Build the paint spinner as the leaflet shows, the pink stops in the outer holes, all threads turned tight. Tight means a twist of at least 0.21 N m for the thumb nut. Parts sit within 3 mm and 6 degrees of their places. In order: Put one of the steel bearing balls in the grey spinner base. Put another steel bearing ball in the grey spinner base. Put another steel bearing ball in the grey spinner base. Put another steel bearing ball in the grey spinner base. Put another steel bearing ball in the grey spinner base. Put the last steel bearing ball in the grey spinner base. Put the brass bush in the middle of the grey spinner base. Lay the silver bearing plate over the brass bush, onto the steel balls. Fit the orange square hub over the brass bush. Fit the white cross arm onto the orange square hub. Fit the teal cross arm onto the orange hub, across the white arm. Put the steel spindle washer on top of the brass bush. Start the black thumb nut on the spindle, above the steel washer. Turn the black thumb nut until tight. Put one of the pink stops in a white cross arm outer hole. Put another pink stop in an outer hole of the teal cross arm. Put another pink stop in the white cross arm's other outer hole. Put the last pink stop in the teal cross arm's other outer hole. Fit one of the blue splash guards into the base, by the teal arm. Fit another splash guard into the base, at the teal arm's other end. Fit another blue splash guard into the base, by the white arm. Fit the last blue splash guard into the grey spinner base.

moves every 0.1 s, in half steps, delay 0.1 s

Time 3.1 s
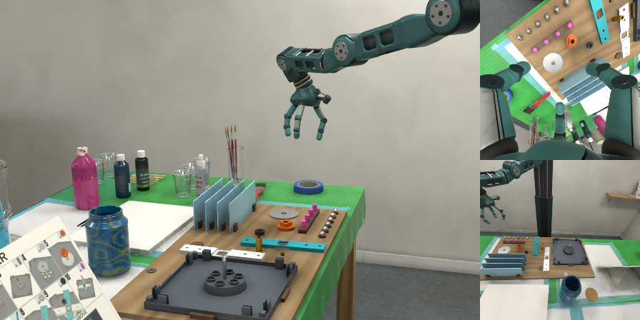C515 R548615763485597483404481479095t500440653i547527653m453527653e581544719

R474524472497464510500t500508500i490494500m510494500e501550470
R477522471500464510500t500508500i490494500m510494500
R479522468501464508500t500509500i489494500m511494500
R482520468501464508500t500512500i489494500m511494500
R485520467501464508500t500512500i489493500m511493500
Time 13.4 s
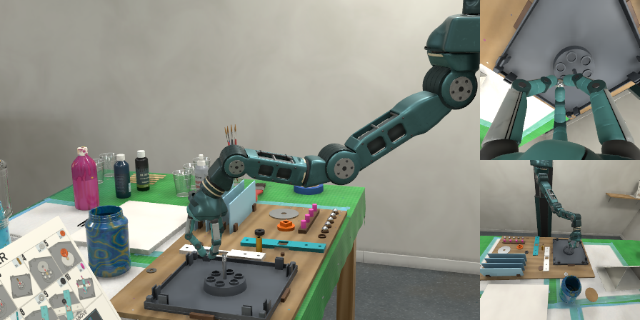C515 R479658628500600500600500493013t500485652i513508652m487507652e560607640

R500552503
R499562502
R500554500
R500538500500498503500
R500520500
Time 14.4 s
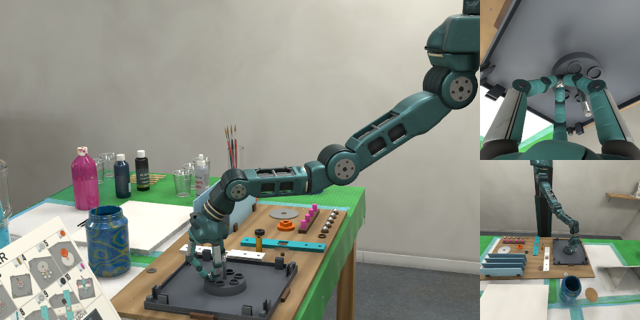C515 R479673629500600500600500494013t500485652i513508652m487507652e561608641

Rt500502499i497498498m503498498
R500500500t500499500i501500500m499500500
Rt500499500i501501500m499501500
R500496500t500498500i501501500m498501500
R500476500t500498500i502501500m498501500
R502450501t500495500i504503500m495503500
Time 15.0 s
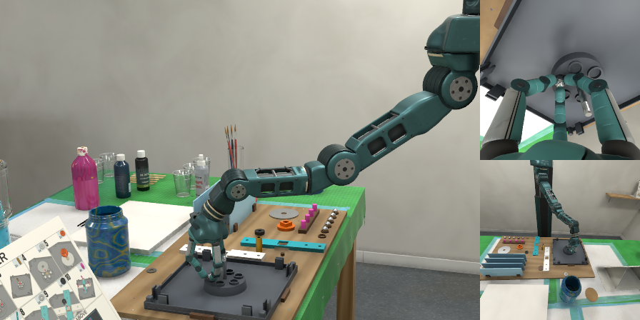C515 R479673628500600500600500494017t500483652i515509653m485508653e561608641

R505422507500502500500
R512404514500504500500m497502500
R523398526500508500500
R536402539501512498500t500499500
R547416556500516497500
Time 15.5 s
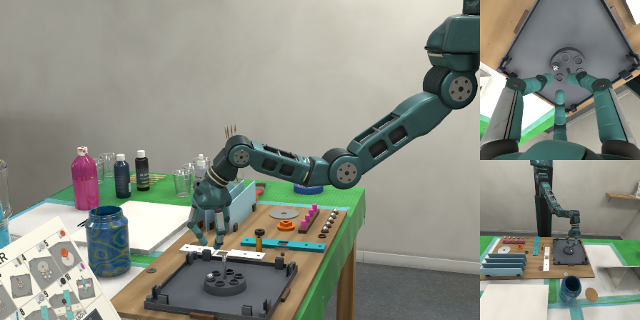C515 R481652631499600500600501491027t500479652i519511653m481511653e562610642

R556432568500520497500
R565450575500524497500
R570466582501526498500
R572482586501526498500
R573492587500526497500
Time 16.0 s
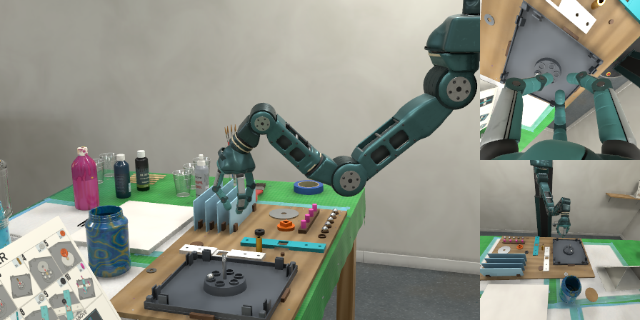C515 R498635651499600500595501470028t500478652i519511653m481511653e567618649

R573502587500526497500
R575510589501528498500
R575518589501528498500
R575522586500526497500
R572528586500526497500
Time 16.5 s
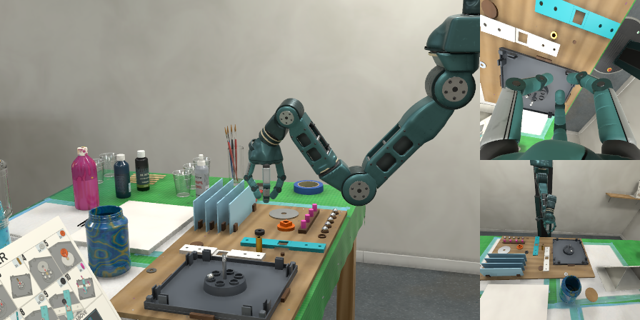C515 R516636672499600500587501450028t500478652i519511653m481511653e576628660

R570532585501526498500
R570534582501526498500
R570538582501524498500
R569542581501524498500
R568544578501524498500
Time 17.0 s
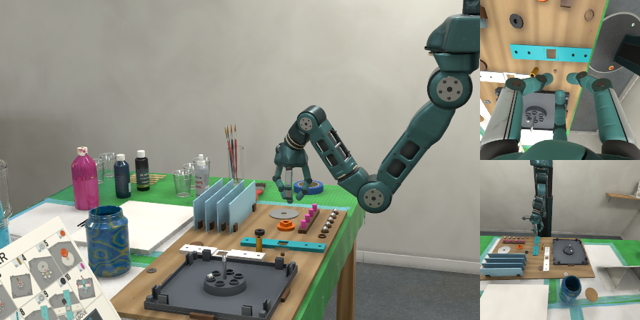C515 R537646696499600500571500430028t500478652i519511653m481511653e590636669

R567548577501524498500
R564554574501524498500
R562560573500522500500
R562564570500522500500
R558570565503520500500
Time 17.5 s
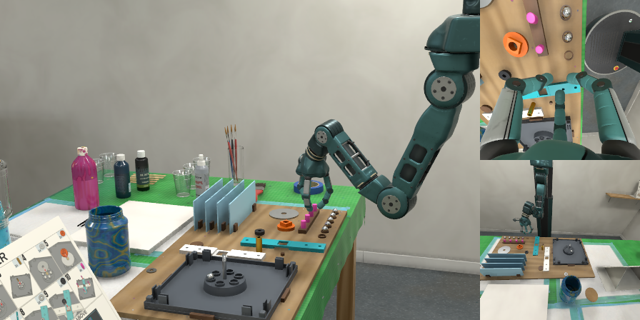C515 R554660716500600499554499416028t500478652i519511653m481511653e606642673

R549574557503518500500
R531570538
R516560518500506500500
R506546505
R502530501
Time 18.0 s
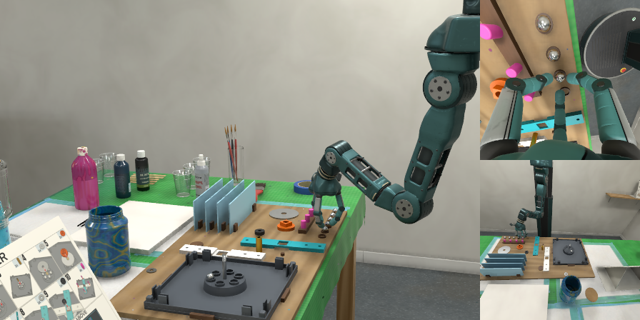C515 R564678727500600499544499410028t500478652i519511653m481511653e616645671

R500514500
hold
R500500500
hold
Rt500502500i497498500m503498500
R500500500t500504500i495497500m505497500
R500502500t500504500
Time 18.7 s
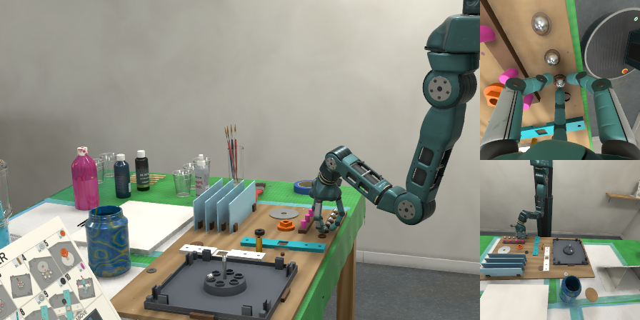C515 R564681727500600499544500410025t500479652i518510653m482511653e617646669

Rt500504501i495497500m505497500
Rt500504501i495497500m505497500
Rt500505500i495497500m505497500
R498496499t500503498i496498498m504498498
R493480492500498500500t500506496i491495494m508495494
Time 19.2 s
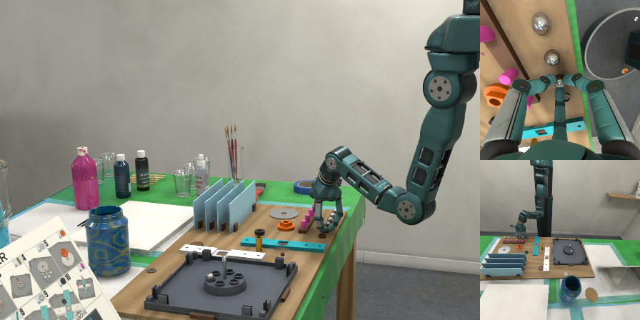C515 R564681727500600500544500410015t500483654i513508654m486508654e617646669

R485458483500496500500t500510494i487492491m513493491
R470442461501492498500
R454438440500486500500
R443444424500484500500m512493494
R438450417500484500500
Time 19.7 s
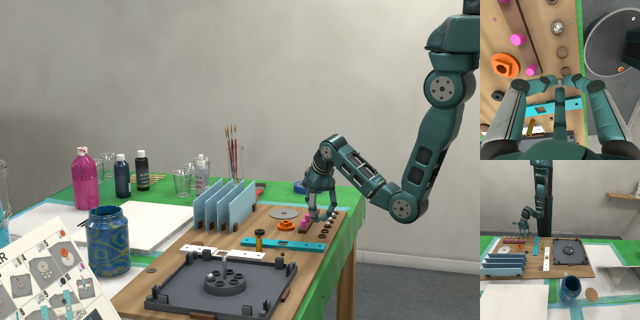C515 R556668717500600500551500414013t500484652i512507652m487507652e613645670

R435456415498482499500
R435462415497480500500
R435466415497482500500
R435470415500482500500
R435472412500480500500
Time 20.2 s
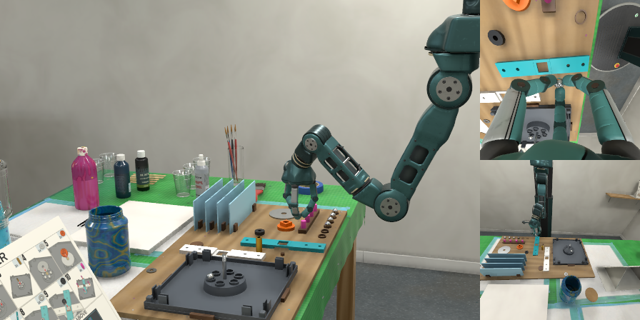C515 R539658694500600500564500423013t500484652i512507652m487507652e601642666

R433474410499480502500
R433476410499482502500
R432480412498482499500
R432482412498480499500
R433482410499480502500
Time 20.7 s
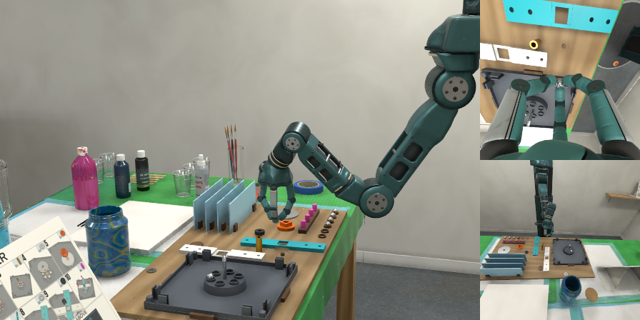C515 R521651670501600500577499436013t500484652i512507652m487507652e587636658

R433486410499480502500
R432488409499480502500
R432492409499482502500
R432496409499482502500
R432500409499480502500
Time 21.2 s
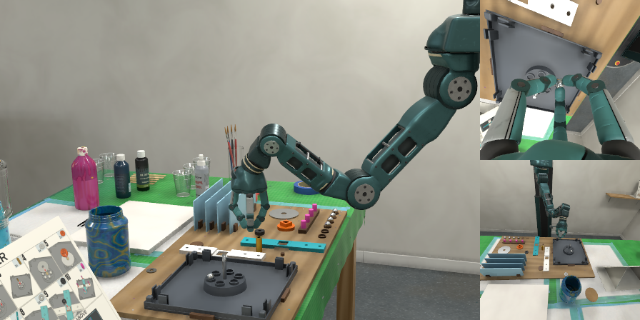C515 R503648646501600500587499451013t500484652i512507652m487507652e575626647

R433506410499480502500
R435518415500482503500
R440534421500484503500
R459558446499488502500
R479576472499492502500
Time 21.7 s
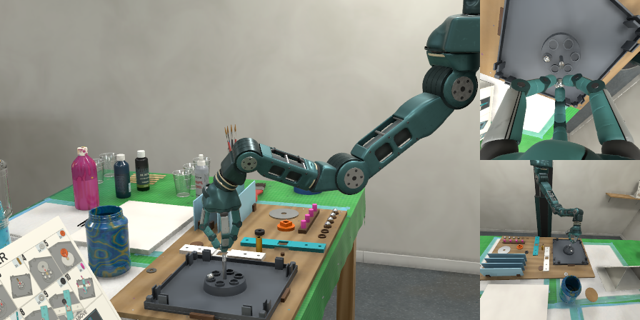C515 R488652625501600501594500465013t500484652i512507652m487507652e565612636

R491580492
R497572500
R500554503
R500536503
R500516500
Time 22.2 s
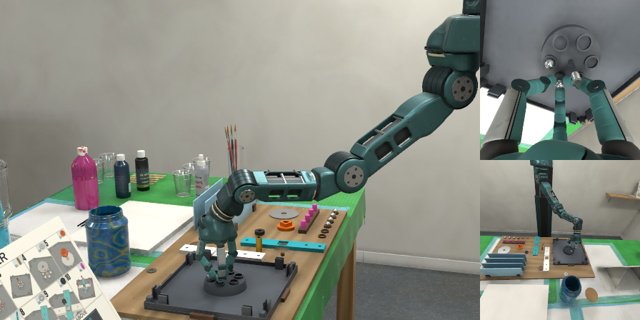C515 R485671622500600500595500468013t500484652i512507652m487507652e564611635

R500504500
hold
hold
Rt500505498i494496497m506496497
R500502500t500499500i499500500m501500500
Ri501500500m499500500
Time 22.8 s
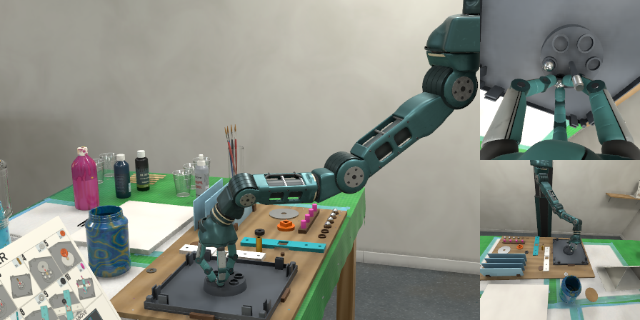C515 R485673622500600500595500468014t500484652i512507652m487507652e564611635

R502498501t500499500i501501500m499501500
R502478501t500498500i502501500m498501500
R499454502t500497500i502501500m498501500
R499426502t500496500i505503500m495503500
R502412504500502500500i505503500
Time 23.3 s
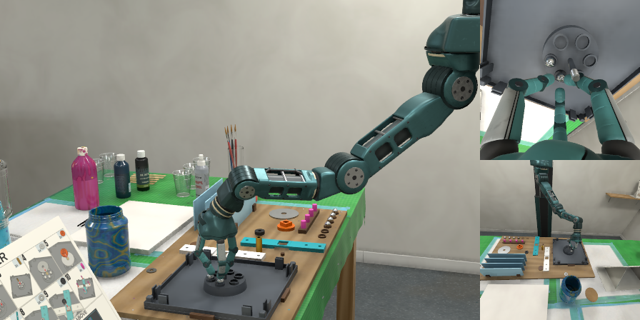C515 R485666622500600500595500468020t500480653i515509653m484509653e565611635

R516416521500506500500
R533432545500510500500
R549454570501514498500
R558468585500518497500
R564480590500520497500
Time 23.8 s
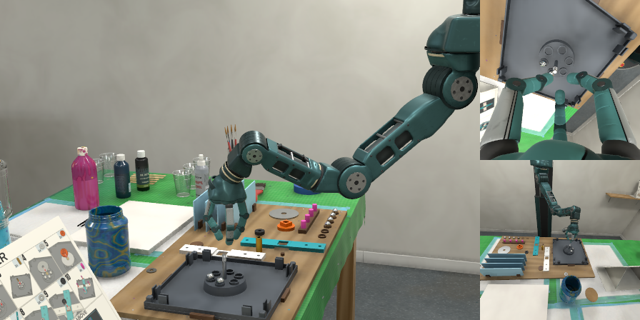C515 R491649630499600500592501462028t500478652i519511653m481511653e567616639

R564488590501520498500
R565496591501522498500
R565498591501522498500
R564502593501522498500
R564504593500520497500
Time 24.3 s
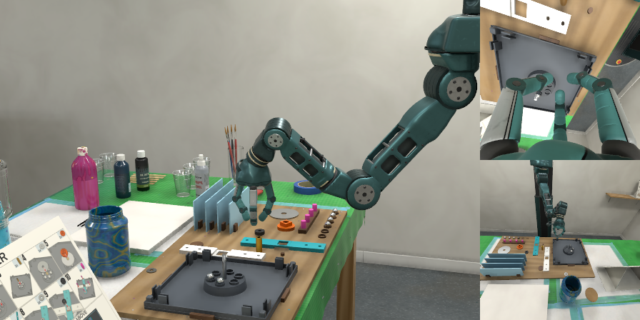C515 R509645656499600500583501444028t500478652i519511653m481511653e576627650

R565506591500520497500
R564508590501520498500
R564510590501520498500
R564512590501520498500
R562514589501520498500
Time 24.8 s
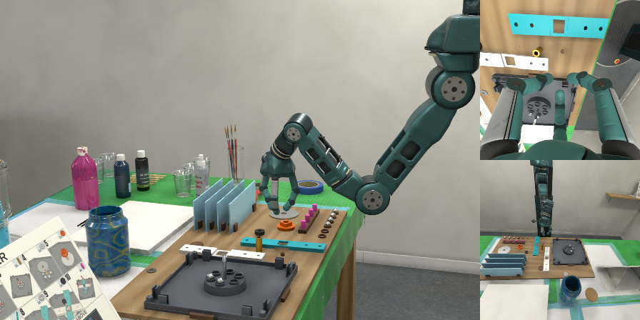C515 R526647680500600500571500429028t500478652i519511653m481511653e585634661

R562516589500520500500
R562518589500522500500
R563520587501520498500
R562524586501520498500
R562528586501520498500
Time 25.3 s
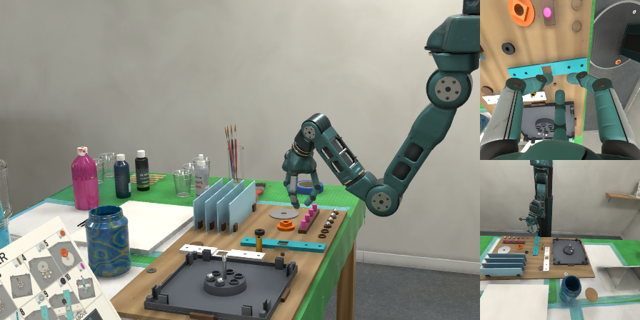C515 R542651702500600499558500418028t500478652i519511653m481511653e596639670

R561530587501520498500
R560534584502518501500
R559542583502518501500
R555548578501518498500
R550560571501516498500
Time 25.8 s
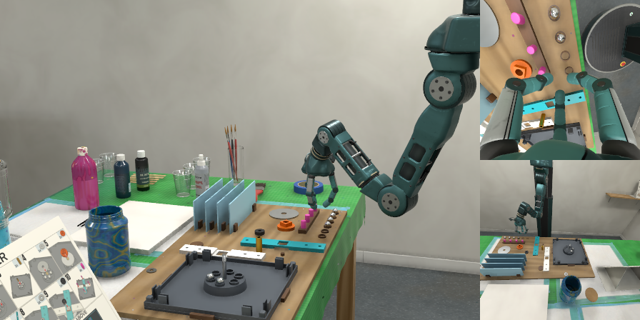C515 R559662727500600500541500409028t500478652i519511653m481511653e607642676

R542570559503514500500
R527566537502510501500
R513556516
R502542504
R500530500
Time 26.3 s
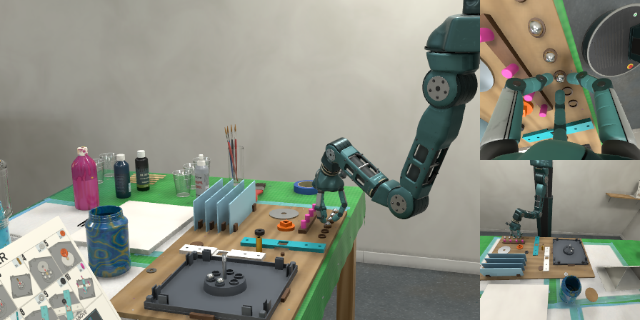C515 R567678737500600499532500405028t500478652i519511653m481511653e614644676

R498514499
hold
R500500500
hold
Rt500503500i497498500m503498500
Rt500505500i495497500m505497500
R500502500t500505500
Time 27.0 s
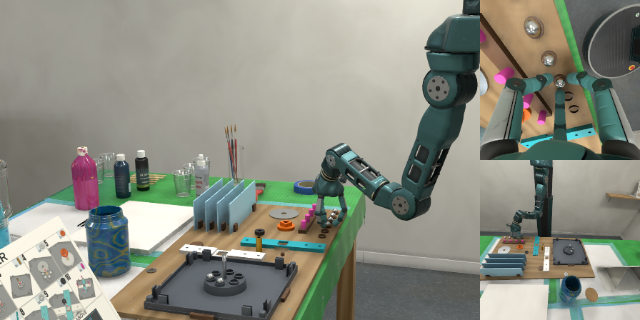C515 R567681737500600500532500405027t500478652i519511653m481511653e615644674

Rt500505500i495497500m505497500
Rt500505500i495497500m505497500
Rt500503500i498499500m505497500
R498496499t500503498i495497497m505497497
R495480496t500506496i490494494m510494494
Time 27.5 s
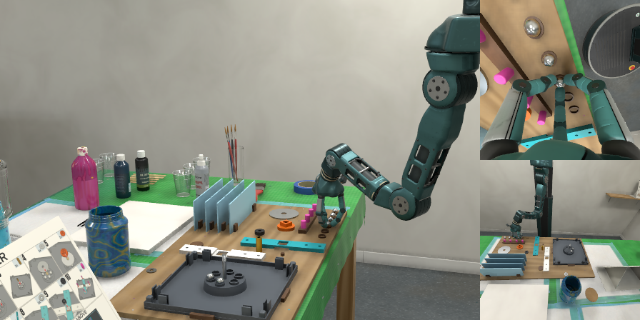C515 R567681737499600500532500405016t500484653i514508654m486508654e615644674

R489460488500498500500t500510495i487492492m513492491
R474444469500492500500
R456438449500486500500m512493493
R445444435501482498500
R438450427498480499500
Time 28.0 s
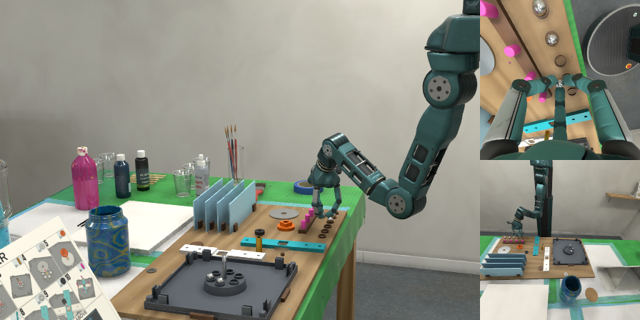C515 R562670731499600500538501407013t500485652i513507652m487507652e611643675

R435458425498480499500
R435462425500480500500
R435466422499480502500
R435470422497480500500
R432474422498480499500
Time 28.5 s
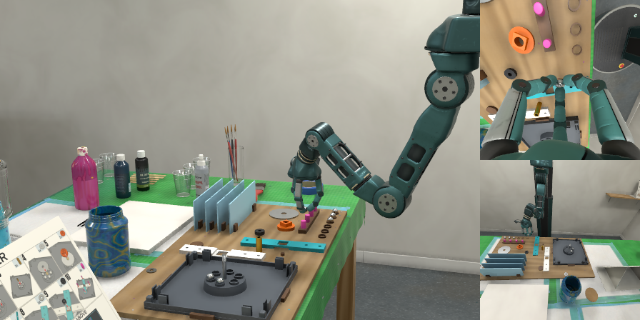C515 R545659711500600501554501416013t500485652i513507652m487507652e601641672

R432476422500480500500
R433476420499480502500
R433478420499478502500
R431480419499478502500
R431484419500480500500
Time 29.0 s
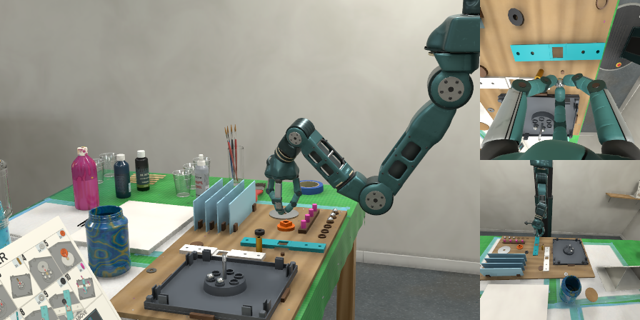C515 R529653692500600500567500426013t500485652i513507652m487507652e589636665

R430486421500480500500
R430486421499478502500
R431488419499478502500
R431492419499478502500
R431496419499478502500
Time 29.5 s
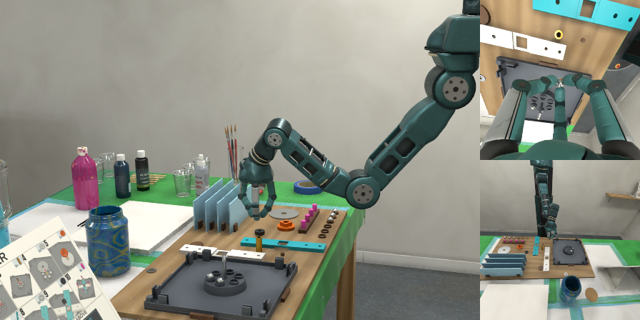C515 R508649668500600500582500443013t500485652i513507652m487507652e577628657

R431498419499480502500
R431504419500480500500
R433512420500480500500
R436526426499480502500
R443540434499482502500
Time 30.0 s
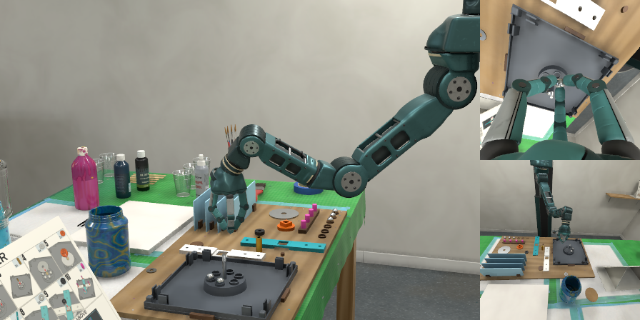C515 R490649647501600501591499459013t500485652i513507652m487507652e566617647

R464560458499488502500
R483576483
R496578499
R499566502
R502546501500500503500
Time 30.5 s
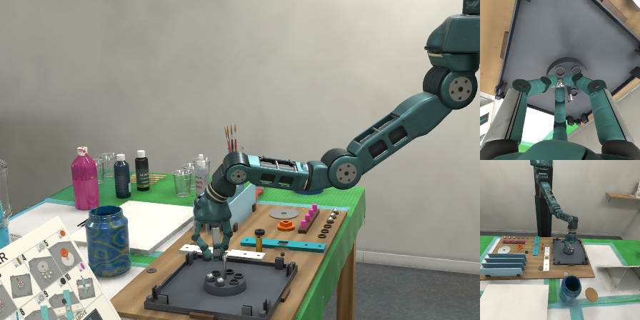C515 R481663637501600500595499468013t500485652i513507652m487507652e562611643

R502530501
R500514500
R499504502
hold
R502500501
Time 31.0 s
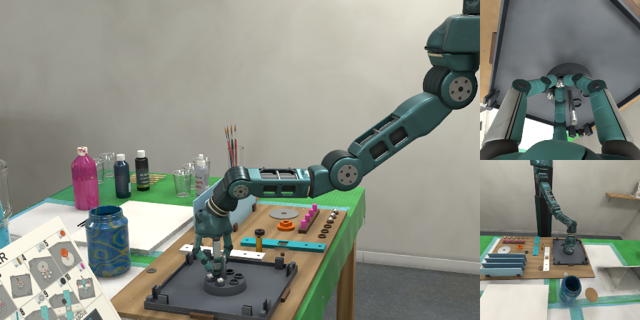C515 R481673637500600500595500468013t500485652i513507652m487507652e563612643

hold
Rt500507497i491494495m509495495
R500500500t500502499i497498499m503498499
R500502500t500499500i501500500m499500500
Rt500499500i501501500
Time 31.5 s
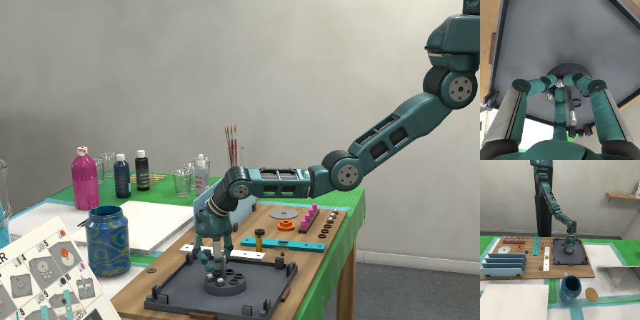C515 R481673637500600500595500468014t500485652i513508652m487508653e563612643

R500496500t500498500i502501500m499501500
R500476500t500498500m498501500
R500454500t500495500i504503500m495503500
R500428500
R503412505
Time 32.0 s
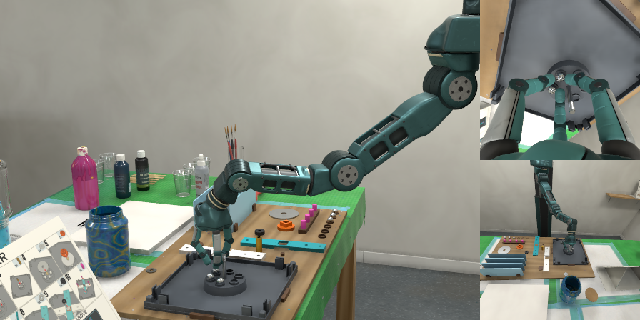C515 R481666637500600500595500468023t500480653i517510653m483510653e563612643

R518416522500506500500
R536432544500512500500t500499500
R553454565500516497500
R561468580500518497500
R568480585501520498500
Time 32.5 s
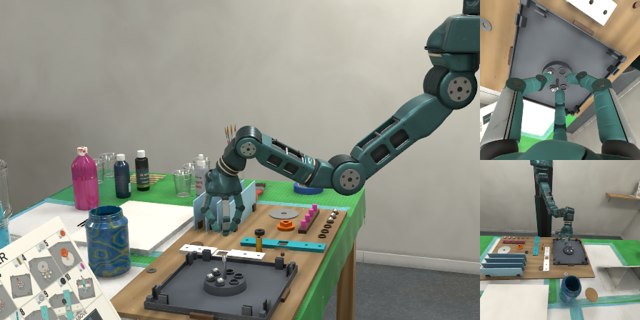C515 R490648647500600500592500460028t500478653i519511653m481511653e565616647

R569488586501520498500
R571494588500520497500
R569498589500520497500
R569502589501520498500
R569504586501522498500
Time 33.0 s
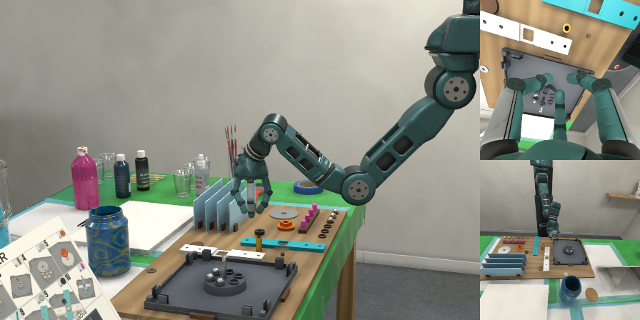C515 R508645670500600500583500444028t500478653i519511653m481511653e575626657

R569506586501522498500
R569508586501520498500
R569510586500520500500
R568512585498520499500
R568514585501520498500
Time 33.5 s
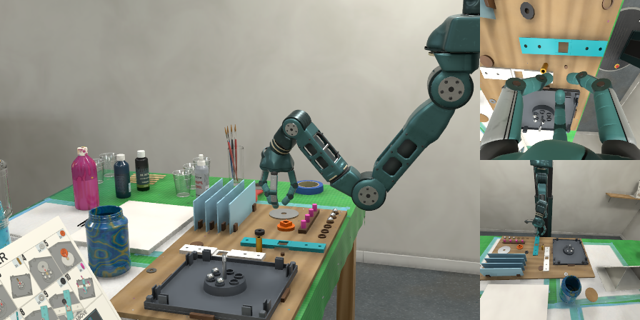C515 R527647693499600500570500429028t500478653i519511653m481511653e585634667

R569516584501520498500
R569518584501520498500
R566520584501520498500
R566524584500520500500
R567528582500520500500
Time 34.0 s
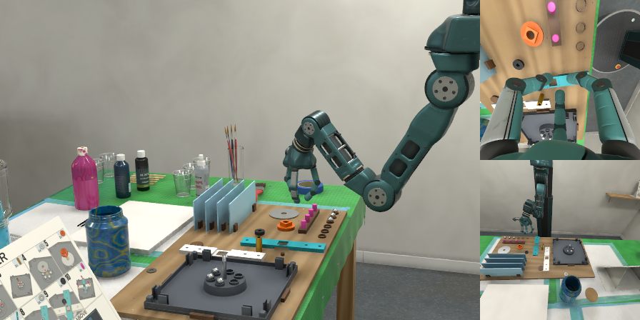C515 R545652716500600500556500417028t500478653i519511653m481511653e596638675

R566530581501520498500
R564534580501518498500
R563542579500518500500
R562550576502518501500
R556560568503516500500
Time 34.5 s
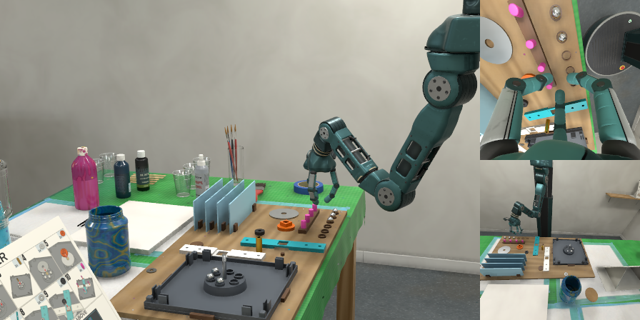C515 R562662737500600499540499409028t500478653i519511653m481511653e606640681

R546566558501514498500
R530566537
R513558516503504500500
R503542503
R500528500
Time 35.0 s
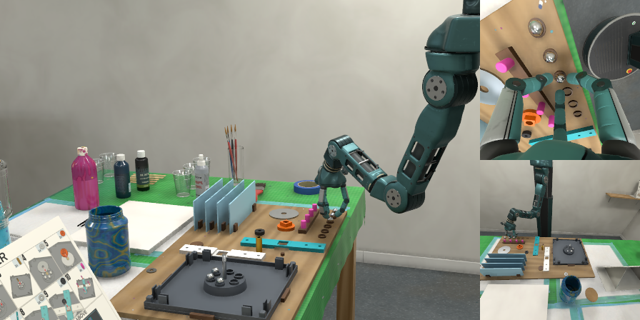C515 R571678748500600500532500405028t500478653i519511653m481511653e613642682

R498514499
hold
R500500500
hold
Rt500503500i497498500m503498500
R500500500t500505500i495497500m505497500
R500502500t500505500
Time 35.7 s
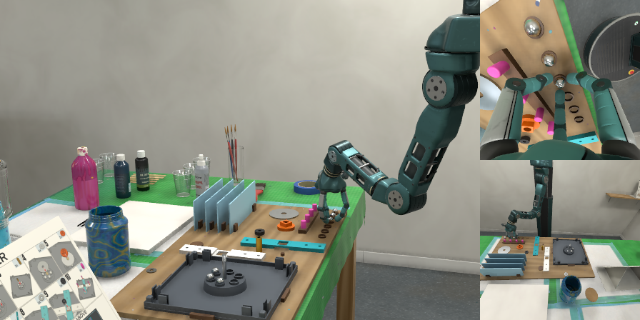C515 R571681748500600500532500405027t500478653i519511653m481511653e614643680

Rt500505500i495497500m505497500
Rt500505500i495497500m505497500
Rt500503500i497498500m501499500
R500496500t500503498i494497497m506497497
R497478497t500507496i490494493m511494493
